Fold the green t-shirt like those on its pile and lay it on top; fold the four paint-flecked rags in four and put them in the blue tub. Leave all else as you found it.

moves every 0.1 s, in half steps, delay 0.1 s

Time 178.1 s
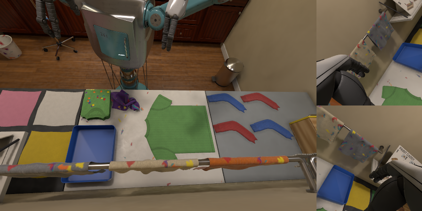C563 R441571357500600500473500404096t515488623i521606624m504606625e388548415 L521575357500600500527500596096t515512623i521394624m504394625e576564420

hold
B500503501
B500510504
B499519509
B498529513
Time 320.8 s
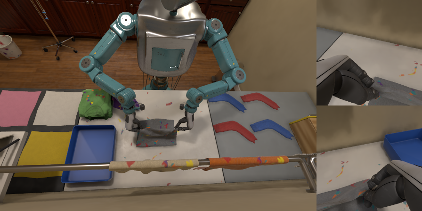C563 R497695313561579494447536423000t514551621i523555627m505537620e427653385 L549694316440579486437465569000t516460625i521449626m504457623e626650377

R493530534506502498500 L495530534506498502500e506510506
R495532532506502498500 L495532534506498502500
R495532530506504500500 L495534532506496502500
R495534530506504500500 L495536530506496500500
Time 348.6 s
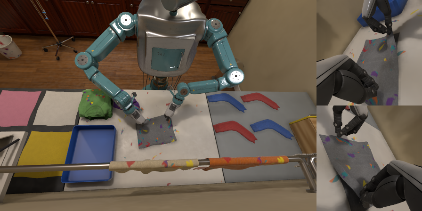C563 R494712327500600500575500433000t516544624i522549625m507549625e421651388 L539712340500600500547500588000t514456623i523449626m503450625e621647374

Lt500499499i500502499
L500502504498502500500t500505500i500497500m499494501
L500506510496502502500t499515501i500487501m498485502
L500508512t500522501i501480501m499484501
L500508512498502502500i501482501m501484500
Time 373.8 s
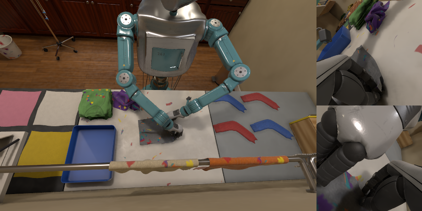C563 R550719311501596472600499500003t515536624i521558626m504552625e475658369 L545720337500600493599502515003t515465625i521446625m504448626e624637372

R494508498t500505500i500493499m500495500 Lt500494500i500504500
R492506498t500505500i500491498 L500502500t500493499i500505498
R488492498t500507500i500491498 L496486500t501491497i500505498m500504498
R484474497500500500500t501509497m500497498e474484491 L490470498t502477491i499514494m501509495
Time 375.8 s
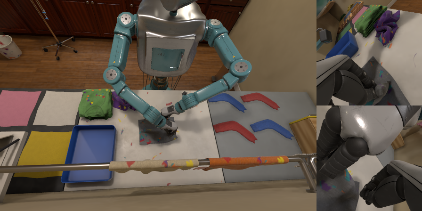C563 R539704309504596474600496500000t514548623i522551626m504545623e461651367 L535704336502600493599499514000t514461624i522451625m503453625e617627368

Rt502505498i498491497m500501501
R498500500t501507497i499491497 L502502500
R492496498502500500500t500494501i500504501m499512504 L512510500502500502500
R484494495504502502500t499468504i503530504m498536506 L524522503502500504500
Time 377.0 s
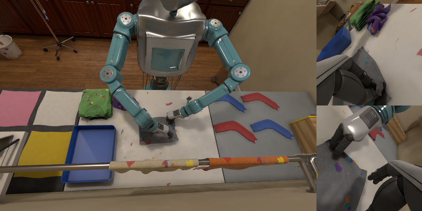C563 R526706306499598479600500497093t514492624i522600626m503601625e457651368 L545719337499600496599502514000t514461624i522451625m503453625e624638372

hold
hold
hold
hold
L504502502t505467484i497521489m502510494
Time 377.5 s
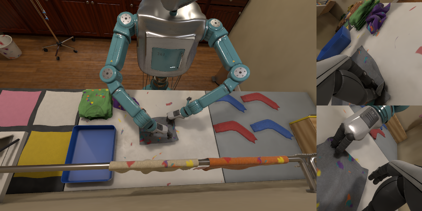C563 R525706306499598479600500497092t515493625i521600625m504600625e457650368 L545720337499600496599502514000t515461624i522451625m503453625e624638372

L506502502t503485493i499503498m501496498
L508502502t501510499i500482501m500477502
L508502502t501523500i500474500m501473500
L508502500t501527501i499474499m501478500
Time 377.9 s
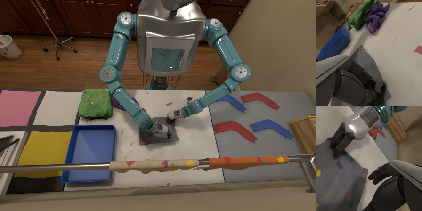C563 R526706306499598479600500497092t515493625i521600625m504600625e457650368 L547720337499600496599502514015t515467623i522439626m503435626e625638373

L506500500t500518501i499478498m501487499
L506500500t500507500i499485498
L506500500t500501500i499492499
L508500500i500502501
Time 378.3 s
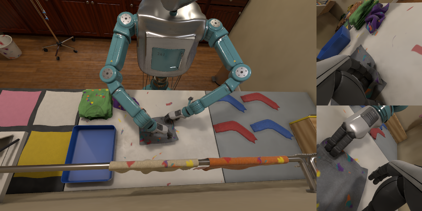C563 R525706306499598479600500497092t515493625i521600625m504600625e457650368 L548720337499600496599502514051t515485624i520416624m504423625e626638374

L508500500i501507501
L508500500i501507501
L506500502
L506500502
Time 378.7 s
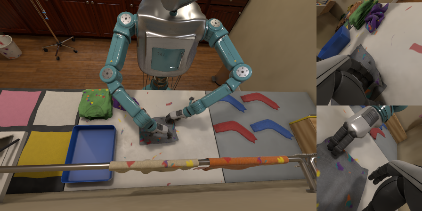C563 R526706306499598479600500497092t515493625i521600625m504600625e457650368 L550720338499600496599502514047t515484624i521422625m504422625e628639374

L506500502
L508500500
L508500500
hold
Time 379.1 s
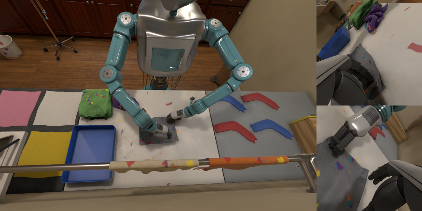C563 R525706306499598479600500497092t515493625i521600625m504600625e457650368 L551720338499600496599502514047t515484624i521423625m504422625e629639375

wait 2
L500498500t500501500i500499500m500499500
L500486500t500506500i500493500m500493500
L500472500t500512500i500488500m500488500
L498464500t500516500i500484500m500484500
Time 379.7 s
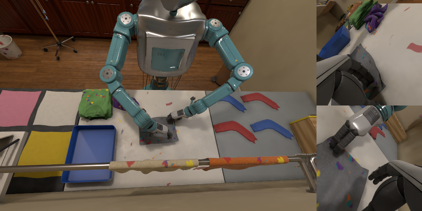C563 R526706306499598479600500497092t515493625i521600625m504600625e457650368 L551718338499600496599501514054t515487624i521419625m504419625e630637375

L494464500t500517500i500486500m500483500e502474496
L486466498502500500500t500512500i500489500e492476492
L474470497504502500500m500494500e484482489
L458474495504502500500i500497500
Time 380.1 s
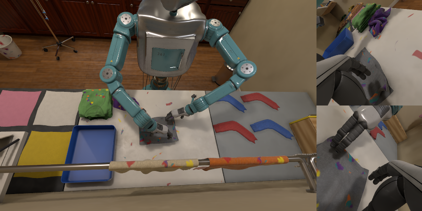C563 R526706306499598479600500497092t515493625i521600625m504600625e457650368 L549711338499600497599501514090t515506624i521401625m504400625e629632374

L446478494504502500500
L440484494504502500500
L440488492
L444494494
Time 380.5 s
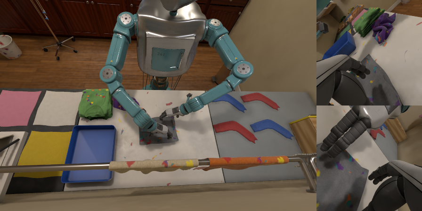C563 R525706306499598479600500497092t515493625i521600625m504600625e457650368 L538707336499600500599501513092t515507624i521400625m504400625e619632369

L450500496500500500500e454496484
L454502496
L456502497
L462502497
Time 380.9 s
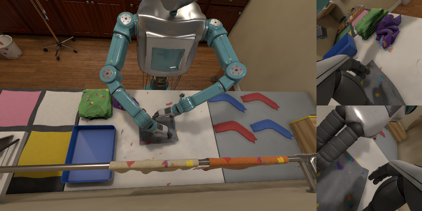C563 R525706306499598479600500497092t515493625i521600625m504600625e457650368 L528706335499600500599501513092t515507624i521400625m504400625e610632367

L468502497
L482502499
L494500500
hold
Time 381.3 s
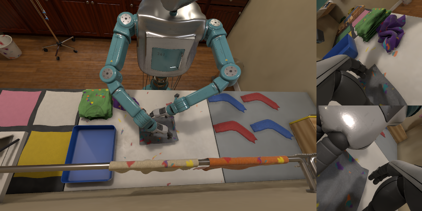C563 R525706306499598479600500497092t515493625i521600625m504600625e457650368 L522707335499600500599501513092t515507624i521400625m504400625e606633366

hold
hold
R500516500 L500514498
R500532502500498500500 L500530496500502500500
R500540502502496500500 L500538496
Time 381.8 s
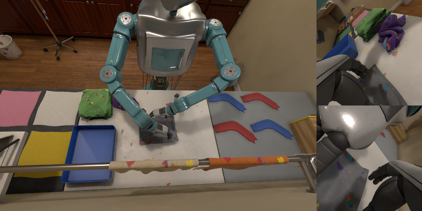C563 R526708306499598479600500497092t515493625i521600625m504600625e458652368 L523708335499600500599501512092t515507624i521400625m504400625e606635366

R500538502 L500536496500502500500
R500538502502498500500 L498534498
R500536502502498500500 L498532498500502500500
R500528502 L500526496
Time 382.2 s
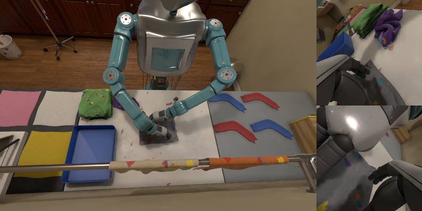C563 R525716306500598481600500499092t515493625i521600625m504600625e461656369 L522716334499600500599501511092t515507624i521400625m504400625e604641367

R500518500500498500500 L502518498e492506500
R500514500 L500514500
R500512500 L500512500
R500508500 L500508500
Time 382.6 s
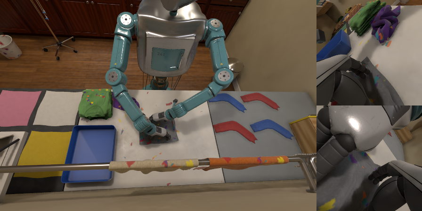C563 R525720307500598481600500500092t515493625i521600625m504600625e463657369 L522720334499600500599501510092t515507624i521400625m504400625e603642367

hold
hold
Rt500501500i500497500m501498500 Lt500497500i500503500m500502500
Rt500504500i500495500m501495500 Lt500495500i500506500m500505500
Ri500495500
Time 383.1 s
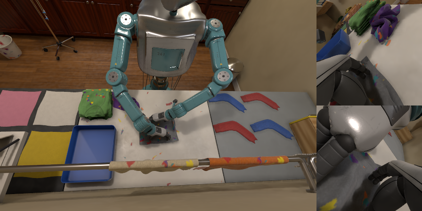C563 R526720307500598481600500500090t515494625i521599625m504598625e463657370 L522720334499600500599501511088t515505624i521403625m504401625e603643367

Rt500504500i500494500m500495500 Lt500495500i500505500m500505500
Rt500504500i501494500m500495500 Lt500495500i500505500m500505500
Rt500504500i501493501m500495500 Lt500494500i500506500m500505500
Rt500505500i500493501m500495500 Lt500494500i500506500m500505500
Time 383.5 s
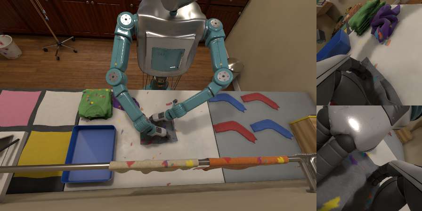C563 R526720306500598481600500500079t515498624i521593625m504592625e463657370 L522720334499600500599501511077t515500624i521409625m504407625e603643367

Rt500505500i500493501m500495500 Lt500494500i500506500m500505500
Rt500504500i500495500m500495500 Lt500494500i500506500m500505500
Rt500504500i500496500m500495500 Lt500494500i500506500m500505500
Rt500504500i500496500m500495500 Lt500494500i500506500m500505500
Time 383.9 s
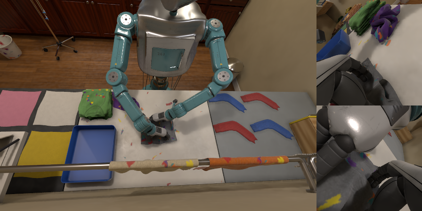C563 R526720307501598481600500500070t515503624i521589625m505586625e463657370 L522720334499600500599501511065t515494624i521415625m504412625e603643367

Rt500504500i500495500m500495500 Lt500495500i500505500m500505500
Rt500505500m500495500 Lt500495500i500505500m500505500
Rt500505500i500495500m500495500 Lt500495500i500505500m500505500
Rt500505500i501494500m500495500 Lt500495500i500505500m500505500
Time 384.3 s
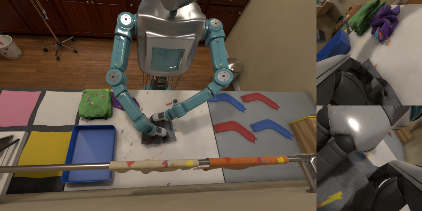C563 R526720307500598481600500500061t515507624i521587625m505580625e463657370 L522720334499600500599501511055t515489624i521421625m504418625e603643367

Rt500505500m500495500 Lt500495500i500505500m500505500
Rt500505500i500494500m500495500 Lt500496500i500505500m500505500
Rt500505500i500495500m500495500 Lt500496500i500505500m500505500
Rt500505500i500495500m499495500 Lt500496500i500505500m500505500
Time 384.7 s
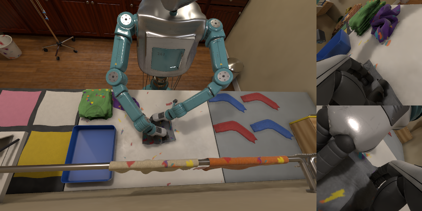C563 R526720307500598481600500500052t515512624i521583625m505574625e463657370 L522720334499600500599501511045t515485624i521426625m504424625e603643367

Rt500505500i500495500m499495500 Lt500496500i500505500m500505500
Ri500495500m500495500 Lt500496500i500505500m500505500
Rt500505500i500495500m500495500 Lt500496500i500505500m500505500
Ri500495500m500495500 Lt500496500i500505500m500505500
